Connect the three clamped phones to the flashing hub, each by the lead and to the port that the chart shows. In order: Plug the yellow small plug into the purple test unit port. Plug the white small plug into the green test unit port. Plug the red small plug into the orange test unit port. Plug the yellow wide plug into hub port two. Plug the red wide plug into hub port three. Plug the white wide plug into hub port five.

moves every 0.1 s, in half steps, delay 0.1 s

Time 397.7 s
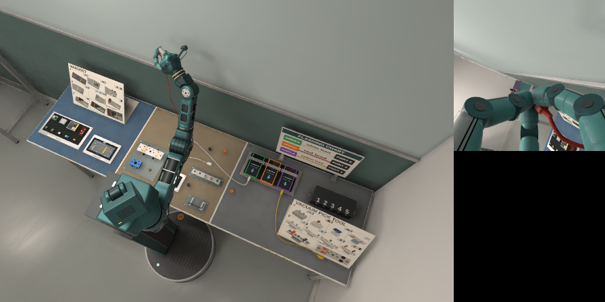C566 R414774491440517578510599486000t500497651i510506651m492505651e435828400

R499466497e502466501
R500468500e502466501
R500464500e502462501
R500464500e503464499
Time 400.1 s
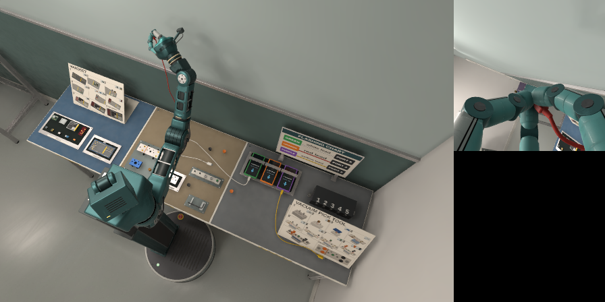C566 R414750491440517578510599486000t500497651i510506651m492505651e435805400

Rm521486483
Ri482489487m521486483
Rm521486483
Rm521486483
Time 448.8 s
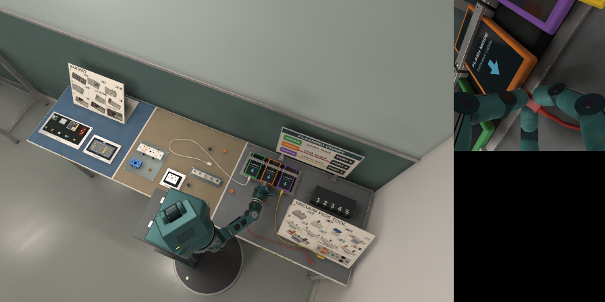C566 R541953389530570565471572437008t500490648i511507651m488507651e472898303

R505488508i475490484m525489483
Ri475490484m525490483
Ri475490484m525490483
Ri475490484m526490483
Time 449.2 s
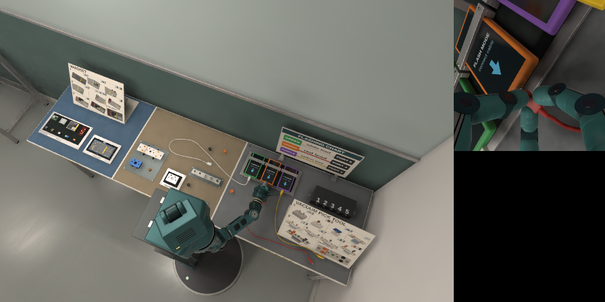C566 R541952389530570565470571436007t500490648i511507651m489507651e472898303

Rt500511493i473489482m527488481
R504488509t500517488i466485472m534484472
R505486510t500518488i465484472m535484471
R505488510t500513491i467481471
R506494513t500504498i466481470
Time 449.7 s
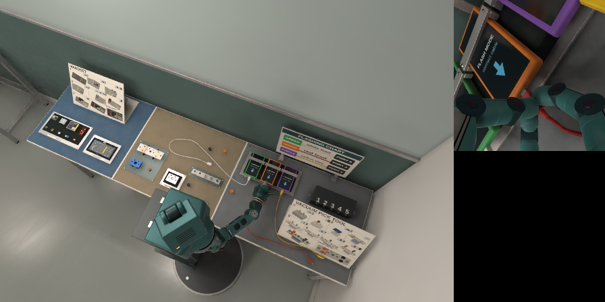C566 R541951390530570565471572437001t500501641i511506651m489506650e471898303

R508496517
R509496520
R511494524t500503499
R511494524i466481470
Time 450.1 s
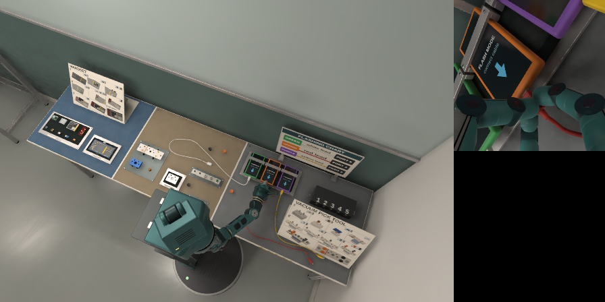C566 R542951391530570565471572437001t500501641i511506651m489506650e472898304

R509496520t500504498i467481471m533481472
hold
hold
R505496510
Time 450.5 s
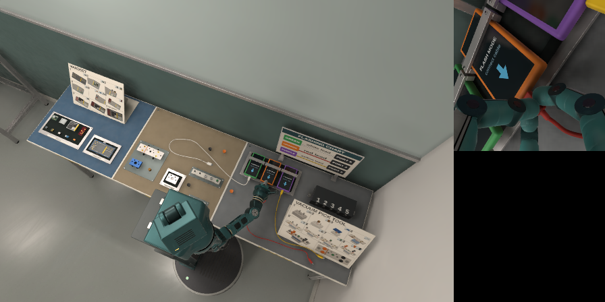C566 R542951391530570565470571437001t500502640i511506651m489506650e473898305

R502496504t500503499i473485480m526485481
R502496501t500501499i490494495m510494495
R500496500t500500499i501500500m499500500
R498494496t500499500
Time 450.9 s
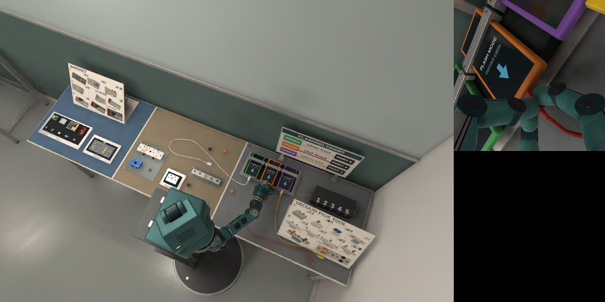C566 R542951391530570565471572437002t500502641i512507652m488507651e472898304

R495490490t500499500
R493486484t500500501
R490482478t500501500
R486476473i498499499
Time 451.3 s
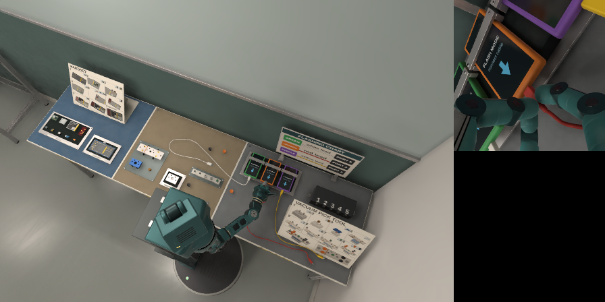C566 R541948389530569565471572437003t500501641i513507651m487507651e470898302

R486474470t500492505i502501500m499501500
R491482480t500487508i503502501m498501501
R498492492t500485509m497502501
Rt500489506m497501501
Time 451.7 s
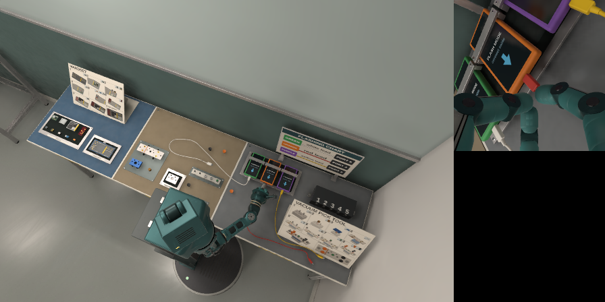C566 R538944384530569565471572437009t500492647i514508651m487508651e465899298

Rt500493504m498501501
Rt500496502
Rt500497501
R499488494499498494500t500493500i506503500m495503500
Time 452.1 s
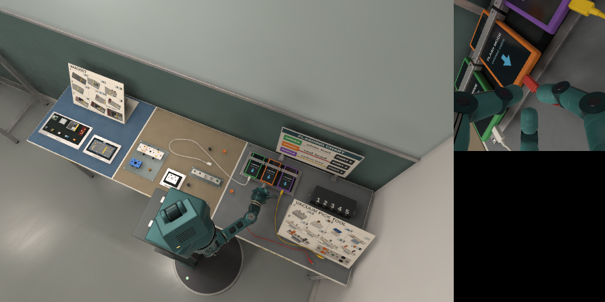C566 R539944384530569565471572437018t500483652i515509652m484509652e465899298

R499468487497496486500t500489500i509505500m491505500
R499442476493496474500
R500414462487496461500
R505396454480496450500
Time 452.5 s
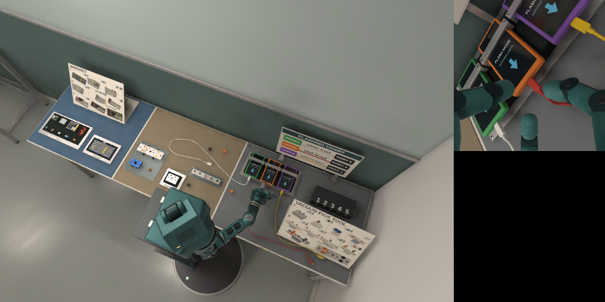C566 R539935380538567563483573433037t500473652i523513652m477513652e461899295

R515390453472498443500
R523392455465502438500
R531394458460508435500
R535396458459514437500
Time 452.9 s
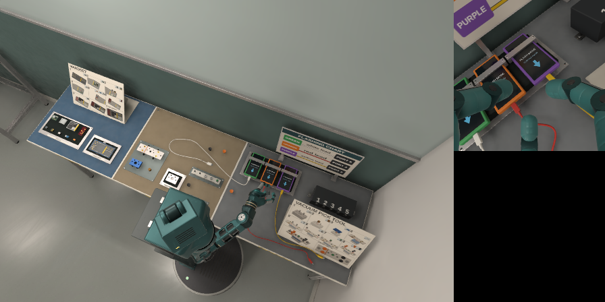C566 R543912369565557549512557419039t500472652i524514652m475514652e454898290

R538394458458518439500
R541396457459524441500
R546398456460528444500
R558408456462532451500
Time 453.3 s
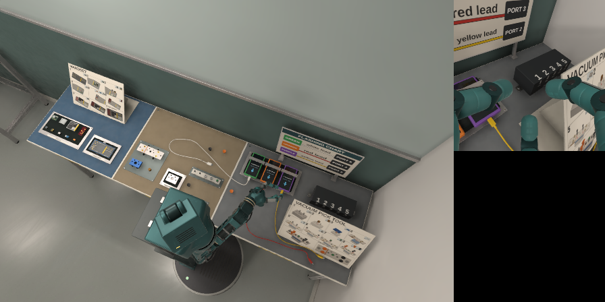C566 R552889360591533523516522404039t500472652i524514652m475514652e455898290

R576422458463538461500
R594444460468542475500
R609472462472542492500
R617496467477540507500
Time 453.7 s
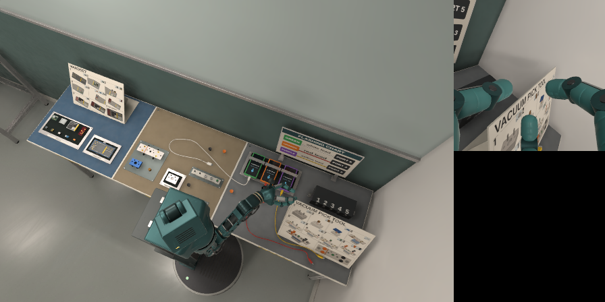C566 R570873350599512491492496400039t500472652i524514652m475514652e465899298

R621516472484536518500
R619528475487532528500
R619534475487530532500
R620534478486528538500
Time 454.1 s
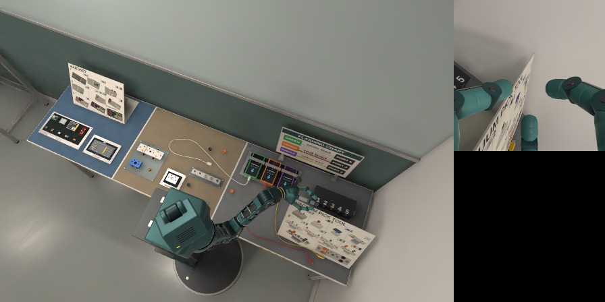C566 R595876343591522465469481407039t500472652i524514652m475514652e486894313

R616534481485528543500
R603530482482524543500
R575522486486518538500
R547514489489512529500
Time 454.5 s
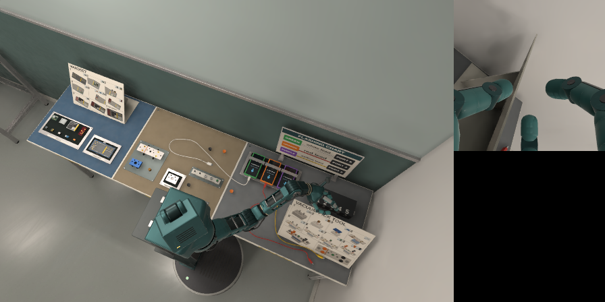C566 R617883339573539444460459418039t500472652i524514652m475514652e511878325

R519508496
hold
hold
hold
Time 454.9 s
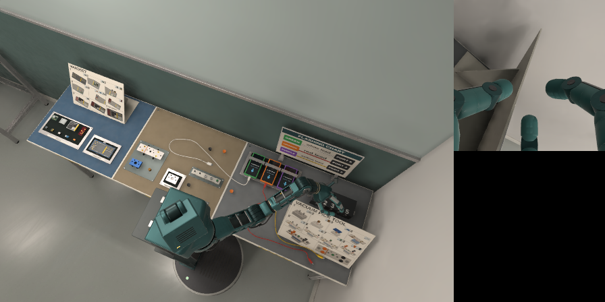C566 R621884338567544440461453421039t500472652i524514652m475514652e520869328

R493542481t500504500i497498500m503498500
R485578467m504498500
R485574467t500504500m504498500
R489542479t500506498i492495497m509495497
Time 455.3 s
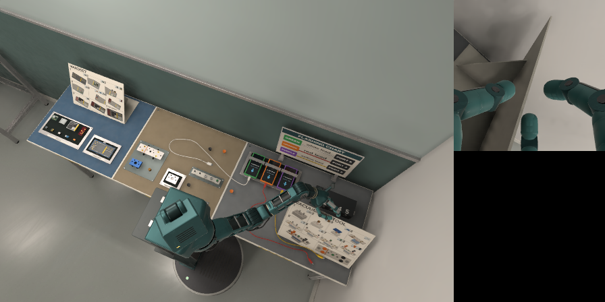C566 R619895333567544440461453421033t500475652i522513652m478513652e517874325

R491524487t500501500i499500500m501499500
R494516494t500505499i494497498m506496498
R498510496t500513495i484491492m516491492
Rt500502501i499499501m502499501
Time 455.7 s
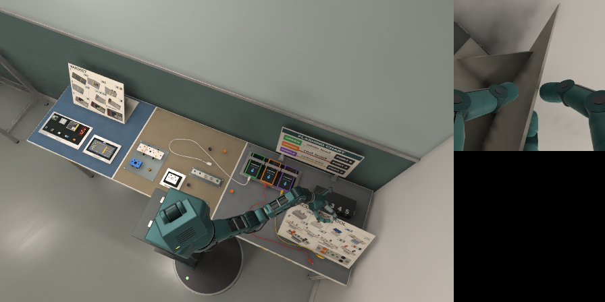C566 R618900331567544441461453421022t500480651i517510651m483510651e514877322

Rt500500502i501501503m500500502
Rt500498503i504502505m497502504
Rt500502501m501500502
Rt500504501i497498501m503498501
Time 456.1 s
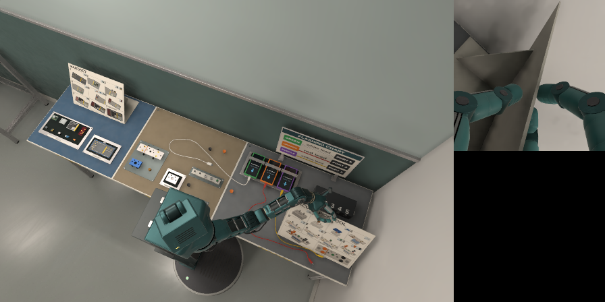C566 R617900330567544441461453421016t500483652i514508652m486508652e514877322

Rt500504500i496498500m504498500
Rt500505500i495497500m505497500
Rt500505500i495497500m505497500
Rt500505500i495497499m505497499
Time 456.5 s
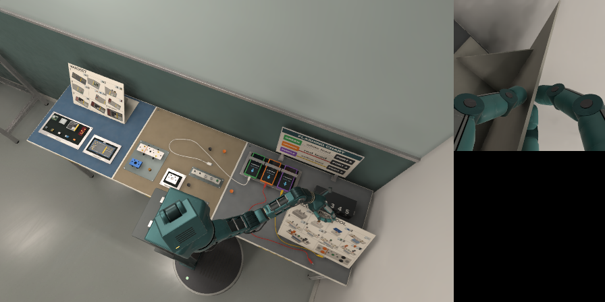C566 R617900331567544440461453421007t500488652i511506653m489506653e514877322

Rt500499500i500500499m506496499
Rt500508495i489494493m512493493
Rt500521487i475485481m526485480
Rt500531478i466480469m535480466
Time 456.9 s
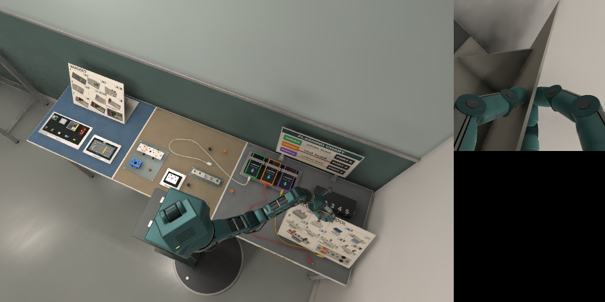C566 R617900331567544440461453421002t500489652i507504651m492504653e514877322

Rt500532477i467481470m535480466
Ri468481470m533480467
Ri467481468
Rm533480468
Rm533480468
hold
R500500500m532480468
R494494491501504503500m532480468
R488486481501508503500m532480468
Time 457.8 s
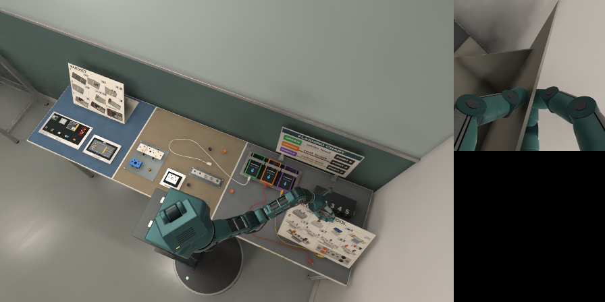C566 R618900330567544440461453421000t500490652i505503650m494503651e514877322

R486476473500510500500m534480466
R485468472499510497500
R484454480498508499500
R479446489
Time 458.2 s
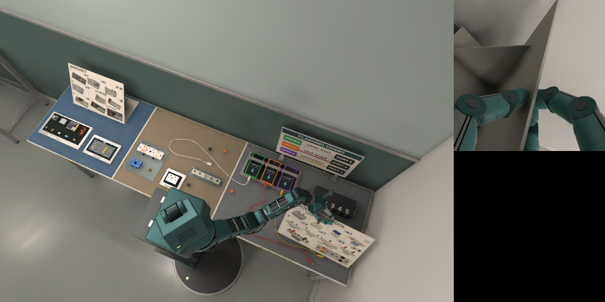C566 R615896326563545437456453423000t500490652i505503650m495503651e513878321

R460452485500500500500
R436466470500496500500
R421480457500492500500
R412490459497490501500
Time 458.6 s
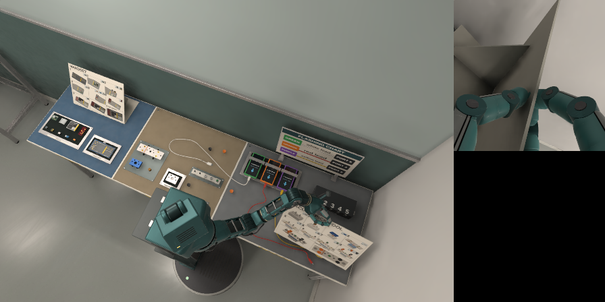C566 R607887322563545437456453423000t500490652i505503650m495503651e509882319

R409496483497492501500
R407498513498494499500
R408500534500494500500
R408502542499494502500
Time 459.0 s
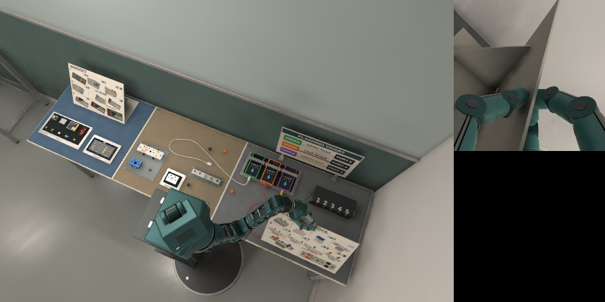C566 R588885318568545442462453420000t500490652i505503650m495503651e495891313

R405502542497494501500
R405502539497494501500
R406502538500492500500
R406502540500492500500
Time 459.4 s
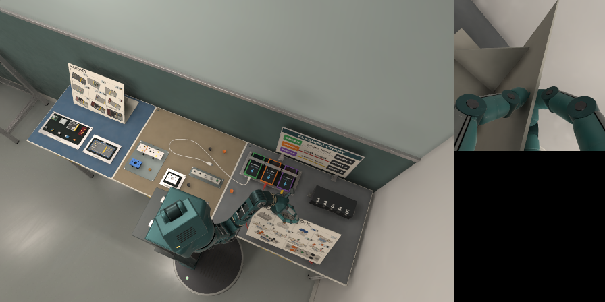C566 R568886327571544445466453419000t500490652i505503650m495503651e482895312

R408502542499494502500
R407502543499494502500
R405502542500494500500t500531478i467481467
R406502540498494499500
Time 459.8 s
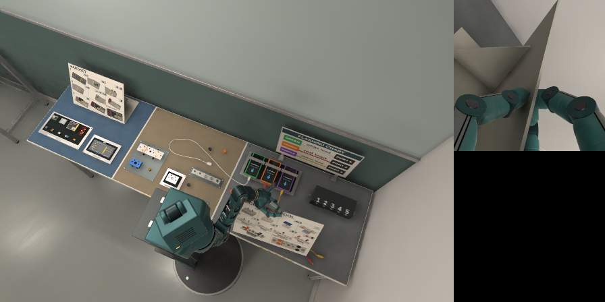C566 R548886335574545450471453416000t500490652i505503650m495503651e473897310

R416512537497494501500
R429524534499494502500
R452538531499494502500
R475544532500494500500
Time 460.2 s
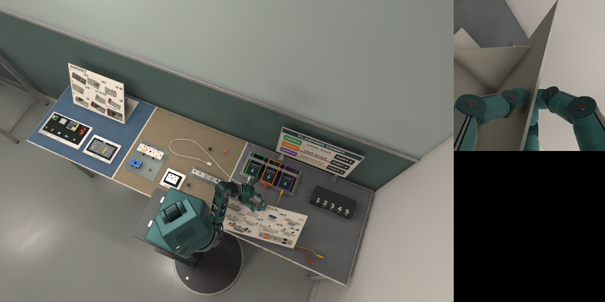C566 R530888343576545453475453415000t500490652i505503650m495503651e467898308

R493540533500492500500
R502528534500490500500
R503520533500490500500
R504516528500490500500i467481468
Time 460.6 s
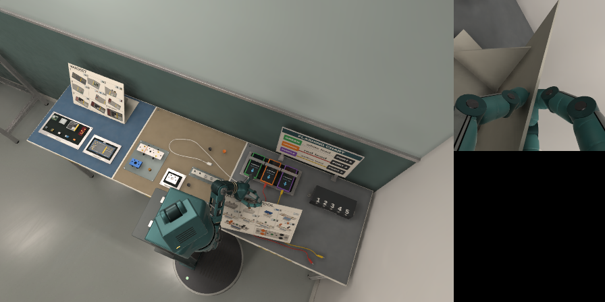C566 R528897350579544457480453414000t500490652i505503650m495503651e465898306

R502508515
hold
R500500500
hold
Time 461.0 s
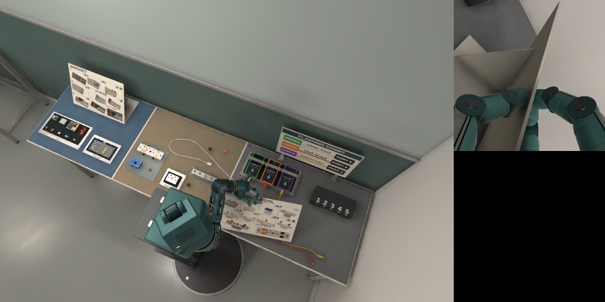C566 R528899354581544460484453414000t500490652i505503650m495503651e465898306

Rt500525485i474485478m527484477
Rt500509496i490494494m510494494
Rt500499500i501500500m499500500
Rt500499500
Rt500499499i501501499m499501499
Rt500499499i502501499m499501499
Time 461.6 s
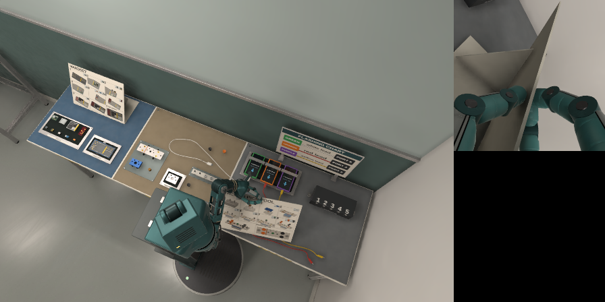C566 R528899354581544461484453413002t500487653i507504651m493504652e465898306

Rt500495499i505503500m494503500
Rt500490499i510506501m490506500
Rt500491500i510506502m490506501
Rt500496501
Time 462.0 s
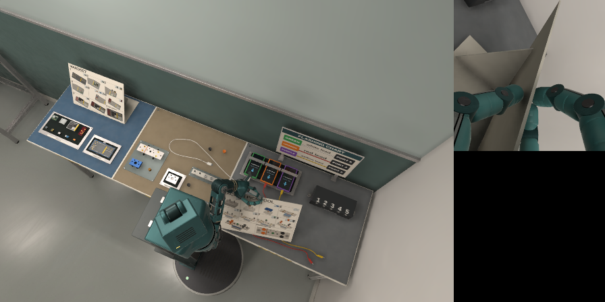C566 R528899354581544461484453413013t500482652i511507651m488507652e465898306

Rt500500501m497502501
R502490504
R504476512t500501500
R507446530
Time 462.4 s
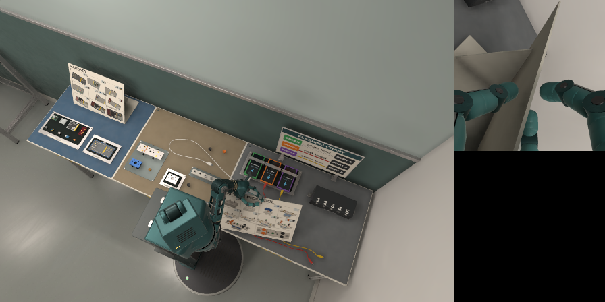C566 R528898354581544461484453413026t500478653i518510652m482511652e466898307

R507424542
R506442532
R501478513
hold
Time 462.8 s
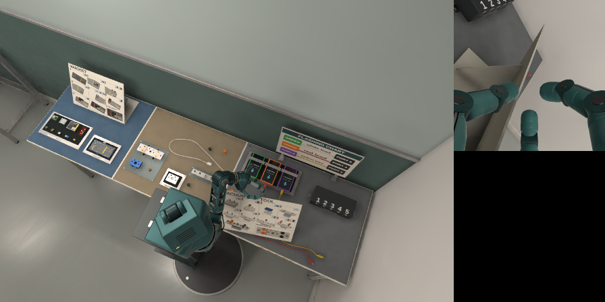C566 R530886361581544461484453413026t500479653i518511652m481511653e469895320

hold
hold
hold
B503500500
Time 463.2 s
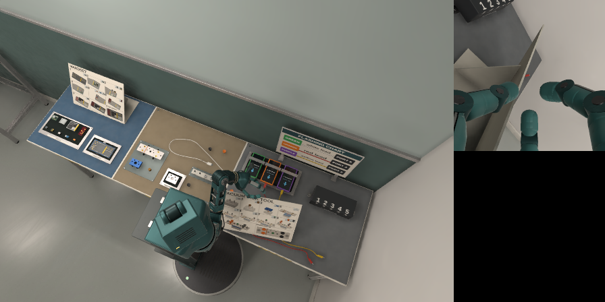C566 R530885361581544461484453413026t500479653i518511652m481511653e469895320

B512500500
B526500500
B539500500
B550500500
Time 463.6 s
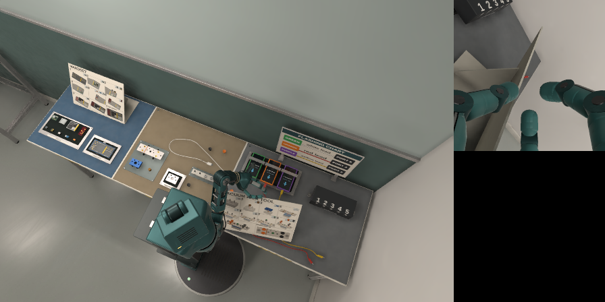C566 R533885360581544461484453413026t500479653i518511652m481511653e473895318

B557500500
B562500500
B563500500
B561500499
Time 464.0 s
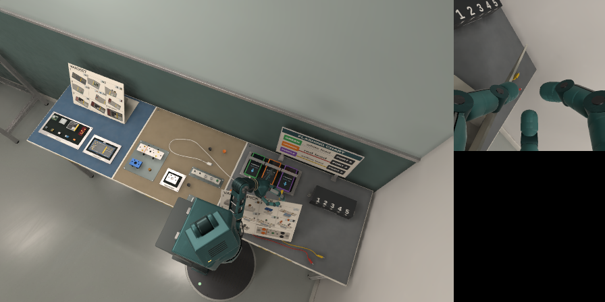C566 R556886350581544461484453413026t500479653i518511652m481511653e495895309

B555500499
B547500500
B536500500
B523500500
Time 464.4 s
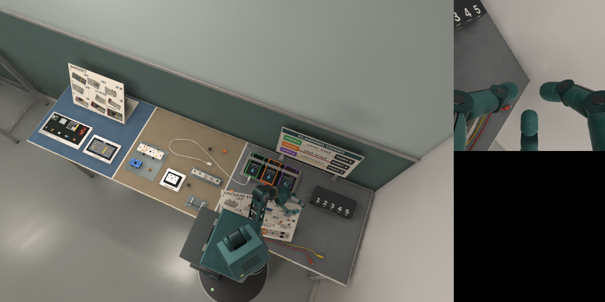C566 R579886341580545461484453413026t500479653i518511652m481511653e517895300

B510500500
hold
hold
hold
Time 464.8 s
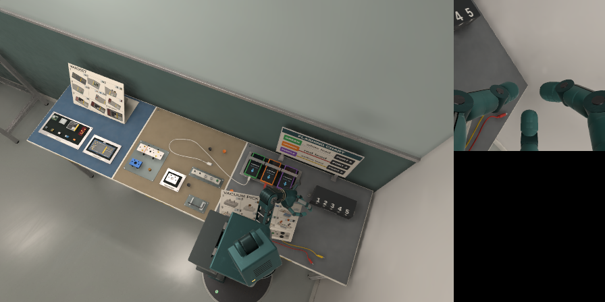C566 R584886338580545461484453413026t500479653i518511652m481511653e523895298

hold
hold
hold
hold
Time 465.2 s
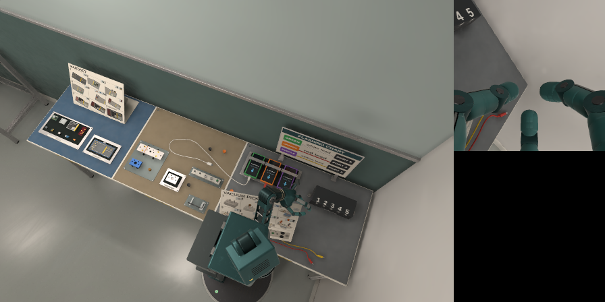C566 R584886339581544461484453413026t500479653i518511652m481511653e523895298

hold
hold
hold
R546480491470478488500t500499500m499500500
